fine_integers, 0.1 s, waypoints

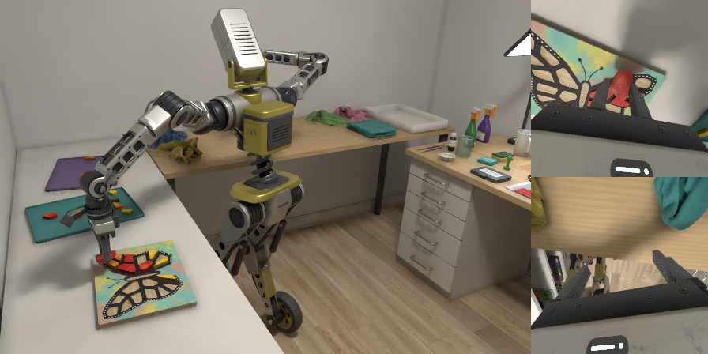R 321 -337 257, 0 0 -100, 0 -100 0, 110. L -99 701 71, 1 0 -100, 96 -29 1, 33. Base. Camera -1119 1179 750, 62 -68 -39, -74 -67 1
32058,-33742,25695,-31408,28,5,11000,-9880,70087,7072,25129,18739,61,3340,0,0,0

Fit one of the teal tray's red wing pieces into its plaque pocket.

32059,-33739,25700,-31417,27,-5,11000,-20039,69810,5487,19870,24324,16,2851,-7,-6,3
